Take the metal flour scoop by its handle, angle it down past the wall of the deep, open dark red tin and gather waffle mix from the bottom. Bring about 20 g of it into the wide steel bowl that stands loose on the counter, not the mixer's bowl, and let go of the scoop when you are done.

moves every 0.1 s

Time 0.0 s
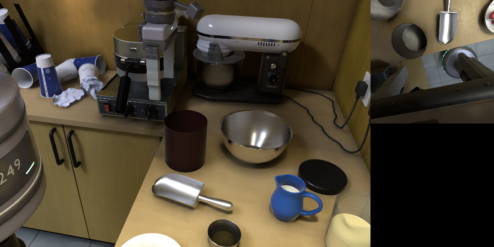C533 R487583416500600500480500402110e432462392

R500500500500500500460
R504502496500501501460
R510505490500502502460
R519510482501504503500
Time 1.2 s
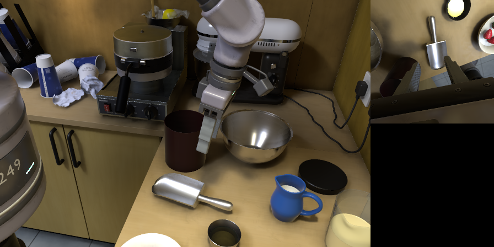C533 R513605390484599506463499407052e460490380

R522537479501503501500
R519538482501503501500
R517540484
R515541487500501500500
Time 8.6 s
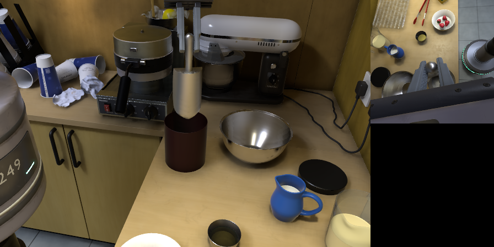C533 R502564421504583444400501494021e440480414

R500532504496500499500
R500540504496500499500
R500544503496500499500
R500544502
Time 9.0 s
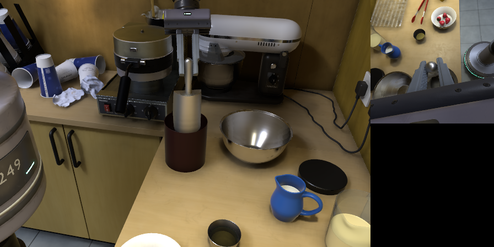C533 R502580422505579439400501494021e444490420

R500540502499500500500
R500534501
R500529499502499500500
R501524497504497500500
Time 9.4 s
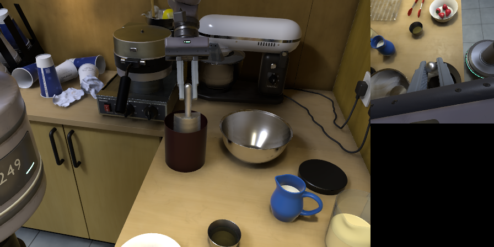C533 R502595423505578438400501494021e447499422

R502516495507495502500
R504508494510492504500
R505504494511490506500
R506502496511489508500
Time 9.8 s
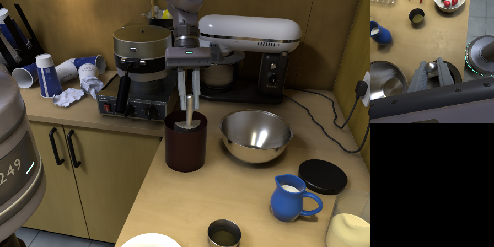C533 R504601420506586450402497482021e448494418

R508503498511488508500
R508504499512488508500
R507504499512489507500
R506505498512489505500
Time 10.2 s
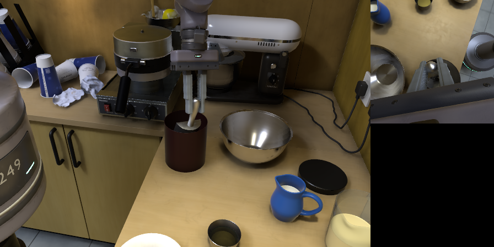C533 R507603420503594466407490464021e450491411

R504507498513489504500
R503507499514490504500
R505508499514490504500
R507509499514490504500
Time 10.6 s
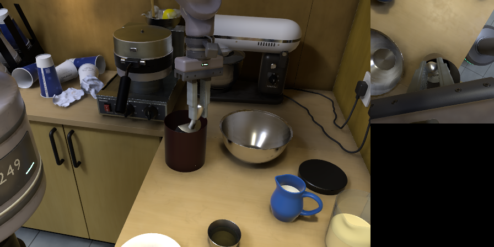C533 R509606419501599486415493448021e453488403

R508508497513491504500
R509504496511492505500
R507497496507495504500
R505490497504498503500
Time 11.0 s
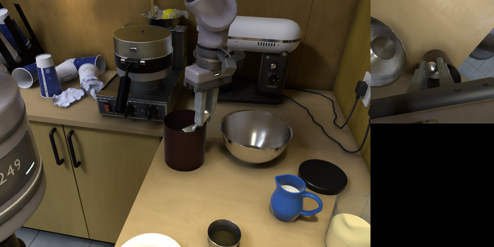C533 R513608418495600501422497438021e457491397

R503483497
R502480497501500501500
R504480495504500503500
R508485491506500506500
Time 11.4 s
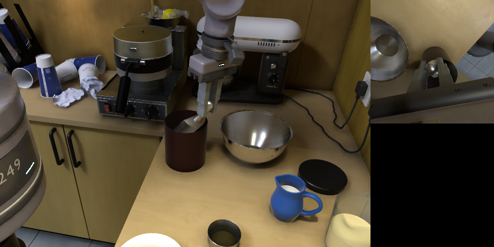C533 R514601417493600504422497437021e456488393

R512493487510500509500
R513497485512500511500
R511489488510500508500
R508478492506500505500
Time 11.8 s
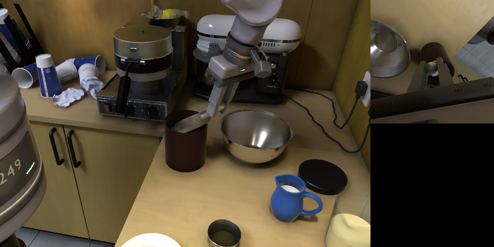C533 R519596411478596519423495436021e463497385

R504468495503500503500
R503464496
R502470497
R501479498
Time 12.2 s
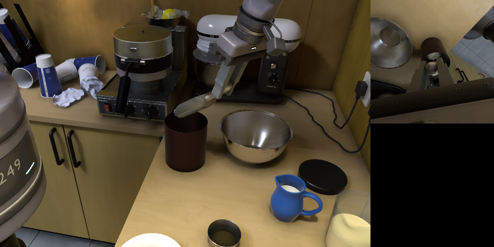C533 R521582409476595522423495436021e462494383

R501489499
hold
hold
hold
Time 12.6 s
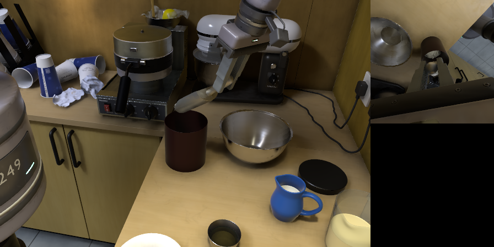C533 R521579408476595522423495436021e462494383

hold
R507499498501503499500
R515497495502507498500
R522496493503510496500
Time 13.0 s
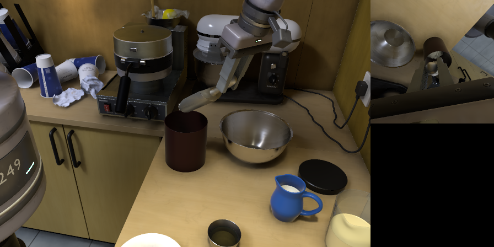C533 R523579408477595523421496439021e462496382

R527495492504512494500
R529495492503513494500
R530496493502513493500
R531496495501512492500
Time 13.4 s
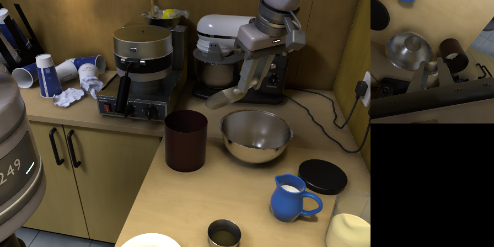C533 R537577404491595531410506456021e464498378

R529495496500509492500
R522493502494505491500
R515490508488502490500
R506488515485501490500
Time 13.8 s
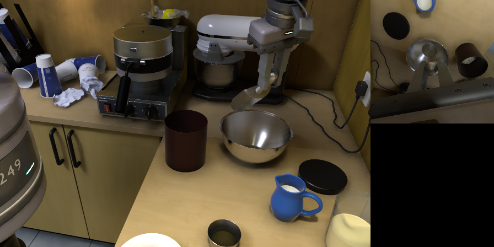C533 R547574405506597523408515463021e463497381

R500489518484501491500
R497492520483501491500
R495494522483501491500
R492496523483501492500
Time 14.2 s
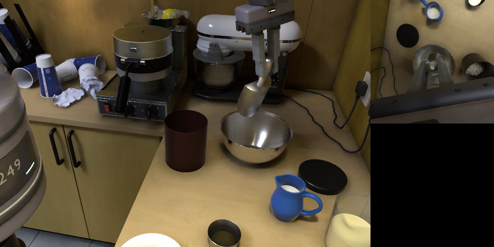C533 R546571412519598501410518461021e457488393

R491498523483501492500
R490501524483501491500
R489503525483502491500
R488505525484502490500
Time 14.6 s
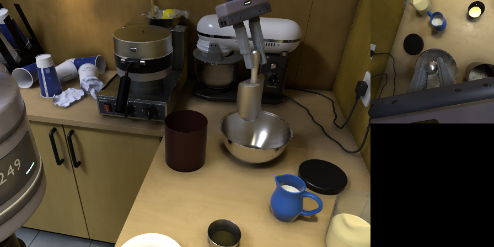C533 R542571422531592476411520458021e451488406

R488507525484502490500
R487509525484502490500
R487511525485502489500
R487514525486503489500
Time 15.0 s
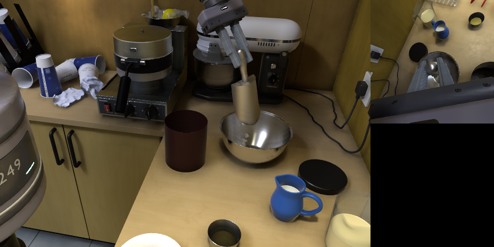C533 R536575434545575452413524456021e446495420

R487516524486504489500
R487518522486504489500
R488518521487503489500
R490514516490502491500
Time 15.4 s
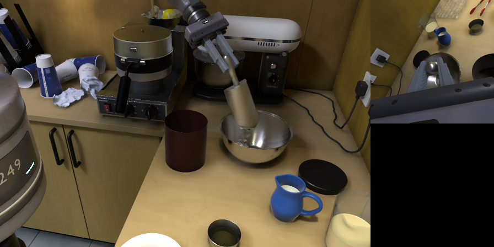C533 R530582443553556436415529456021e443515433

R493510511493502494500
R497506505497501497500
hold
hold
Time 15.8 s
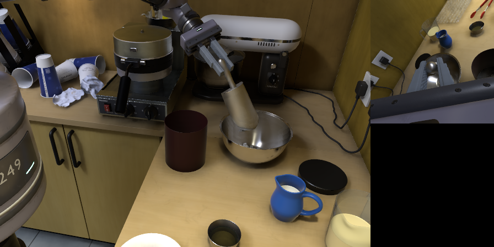C533 R529585446555549432416532455021e441525436

R500498499
R503492498501500502500
R505483495503500505500
R506473490506500509500
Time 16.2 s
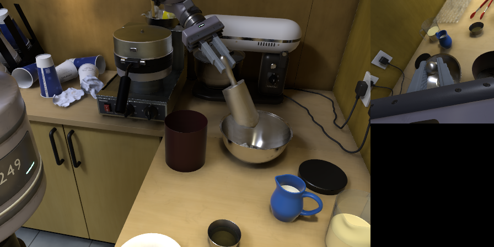C533 R530582445553552433415529456021e442521435

R505466487508500512500
R502466484509500513500
R498471482510500512500
R491476479510501512500
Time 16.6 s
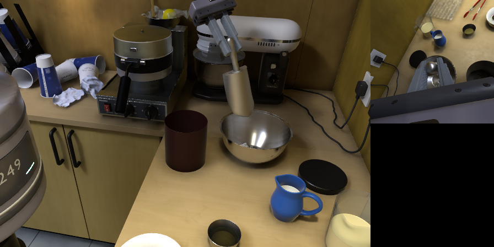C533 R531568439542570442411519459021e445502426

R483480476511501512500
R476484475512501512500
R470487475511502511500
R467492478509505510500
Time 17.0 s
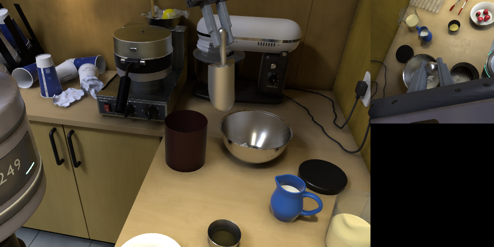C533 R521561428528585455408510462021e441481414

R466497483507508509500
R469501487504512507500
R473503490502515505500
R478505493501515504500
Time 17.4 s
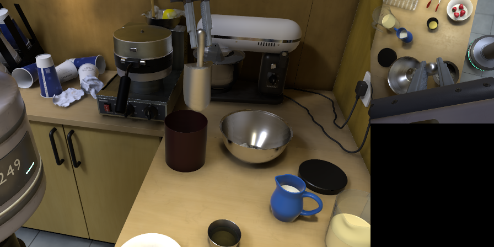C533 R508561422512590459403503478021e437473408

R482505495501514503500
R487505497501512502500
R492503499500508501500
R496502500
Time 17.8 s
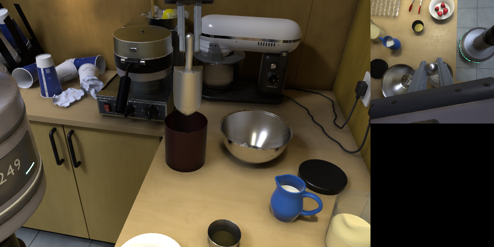C533 R502562420502591459400500495021e438473407

R499501500500501500500
R500500500500501500500
hold
hold
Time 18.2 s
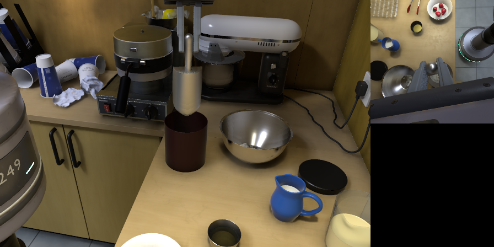C533 R502563420502591458400500496021e438474407

R499509501498500500500
R499519502496500500500
R500529503495500500500
R500537504495500500500
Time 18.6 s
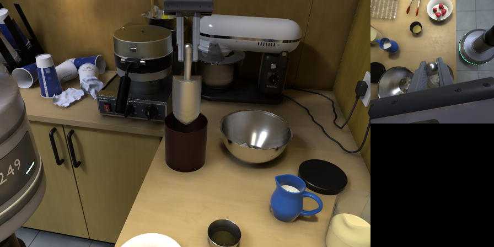C533 R502570421501589454400500496021e441478411

R500541503495500500500
R500542503496500499500
R500539502497500499500
R500535501
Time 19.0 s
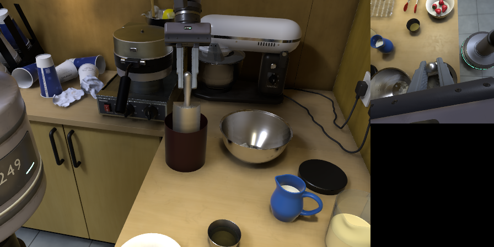C533 R502588422502585447400500497021e445490417

R500530500501500500500
R499524498503501500500
R499517496505502500500
R499512495508504499500
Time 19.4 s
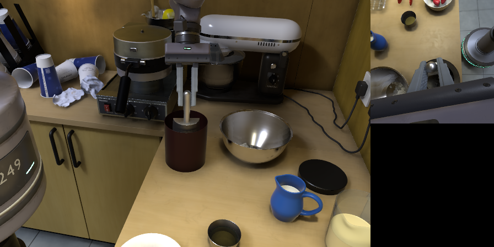C533 R502600421501587450400500498021e448494417

R497507494512507497500
R495504494514508496500
R494503495515509497500
R495504495515509497500
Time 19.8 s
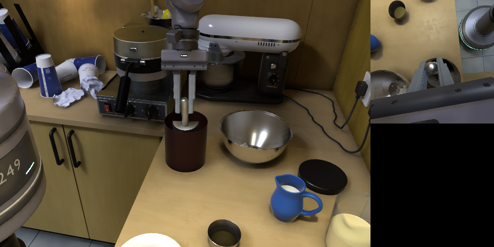C533 R500602419500595469401504510021e448486409

R497505496514508498500
R497506497513507499500
R497508497512506500500
R497508497513507500500
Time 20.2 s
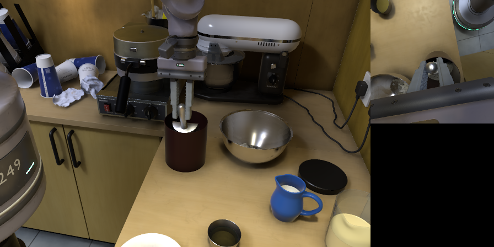C533 R498605417500599488402502522021e448481402

R496509496514507500500
R495509495513506499500
R495503494510504498500
R496495493507503498500
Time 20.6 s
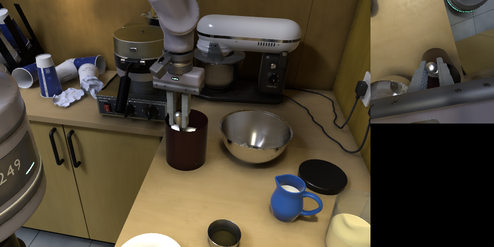C533 R497608415501600507405499531021e449478394

R497488494504502499500
R498484496502500500500
R499481498
R499478497502500500500
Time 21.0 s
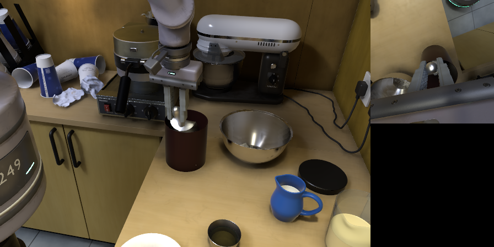C533 R496602413502599511405499532021e445473391

R497478491506500498500
R495478486510500497500
R496473487508500498500
R498467492504500499500
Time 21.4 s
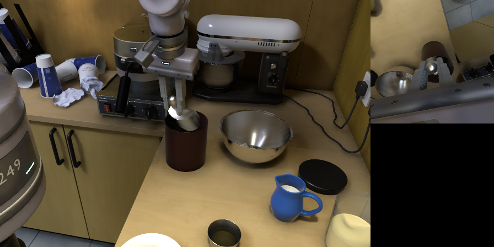C533 R494591408506597522405499532021e439465383

R498464496
R498464496
R499471497
R500480498
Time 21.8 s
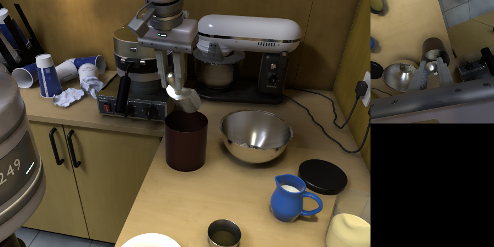C533 R494578407506597523405499532021e430458380

R501490500
R501497500
hold
hold
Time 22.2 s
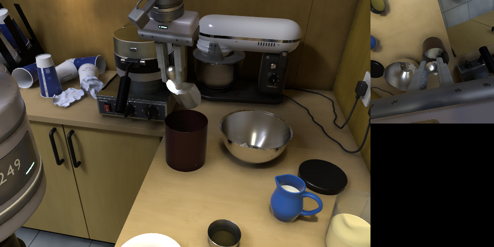C533 R494574407506597523405498532021e429457380

hold
R507501499502501498500
R516503498503503497500
R527504497504504495500
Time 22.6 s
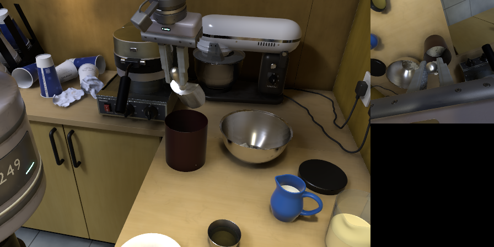C533 R497575406508597525406499534021e431458379

R535504498504504494500
R538505499503503493500
R541504499502503493500
R540501499499501493500
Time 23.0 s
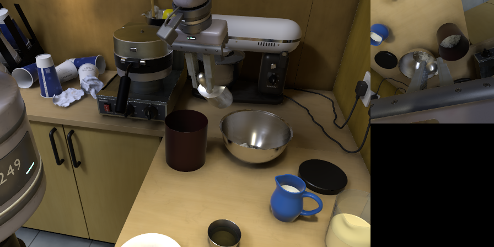C533 R513577406517594528408505538021e439464379

R539498499495498493500
R536494502491495495500
R532491505487492498500
R528490508484491500500
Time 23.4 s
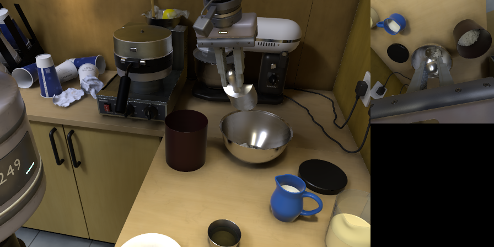C533 R528575407521596518406515530021e445471383

R524491510484491500500
R520492513484490499500
R517493514484490498500
R514495516484491498500
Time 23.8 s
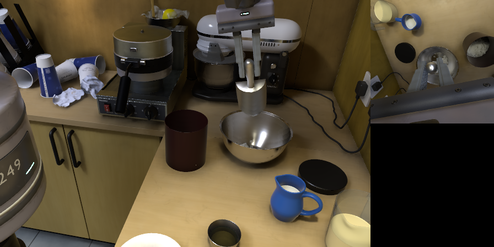C533 R537572412520598496403520512021e451480392

R511497517484491498500
R508499518483491497500
R506500519484491496500
R503502519484491495500
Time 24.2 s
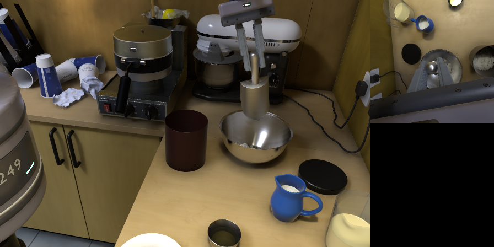C533 R541571419525594475403525493021e453489404

R500504519484491494500
R496506519485492493500
R493508519485492493500
R491509518486492492500
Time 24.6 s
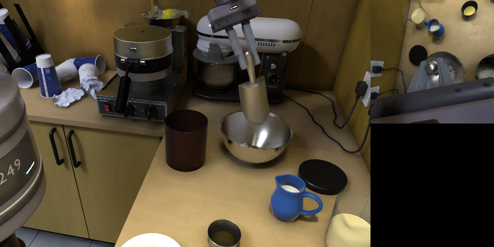C533 R540574427539582458408530475021e450493414

R489512516486492490500
R487514515487493489500
R485516514488494489500
R484518512489494489500
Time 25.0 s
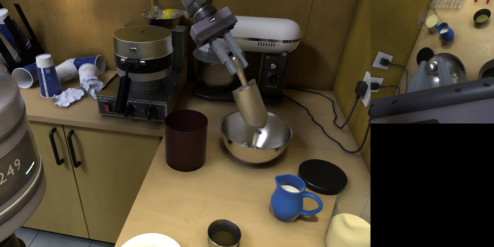C533 R534580434556565449417538459021e444496424

R484518510490494489500
R486515507492496491500
R491510505495498494500
R496506502497499497500
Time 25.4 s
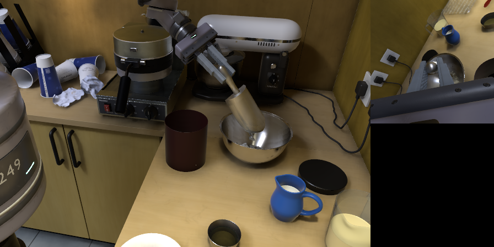C533 R529586437567550446426544449021e440500430

hold
hold
hold
hold
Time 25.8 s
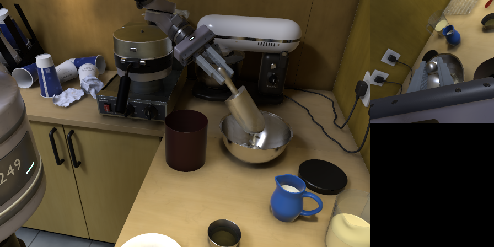C533 R528587437568549446427544448021e440501431

hold
hold
hold
hold
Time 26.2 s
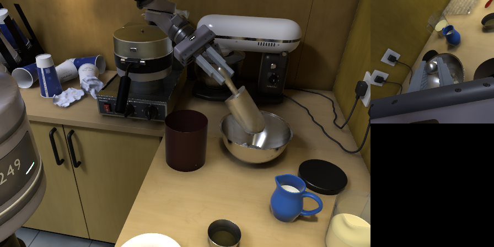C533 R528587437568549446427544448021e440501431

hold
hold
R502490496501498503500
R504479492502496507500
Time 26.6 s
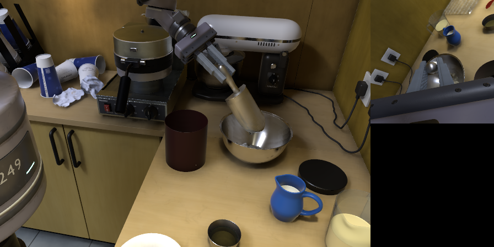C533 R529584436568552448426542447021e440499429

R505469486504494511500
R504464482505493514500
R502467480505493515500
R499475478505493516500
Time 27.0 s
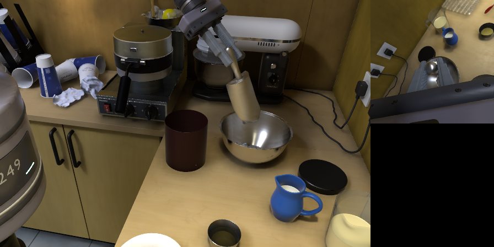C533 R530570429560569459425530441021e438481417

R493484477504493516500
R485490475504493516500
R477494475503494515500
R471496475503494514500
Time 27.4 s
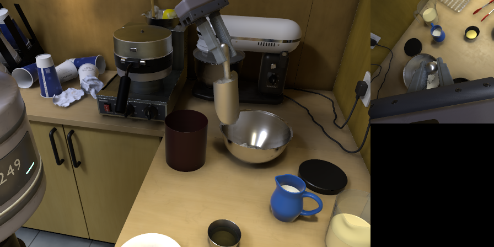C533 R523566418546583469427516434021e435469404

R468498476502495514500
R467499475502495514500
R468501475503495514500
R469502474504495513500
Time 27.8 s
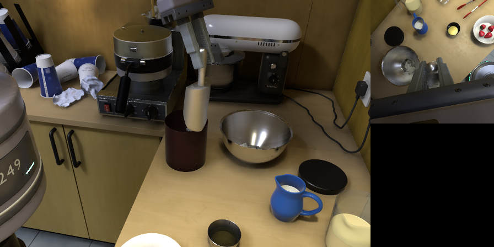C533 R509566407531592476431505428021e429460395

R474505474506494513500
R480509474507492513500
R488520477508490513500
R493531481508489512500
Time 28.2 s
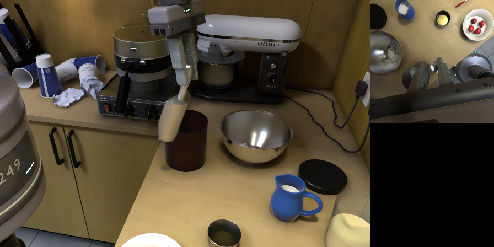C533 R502572396515598490440501420021e428458386

R498540485508488512500
R501545489507487512500
R505549491506489511500
R507550493506492511500
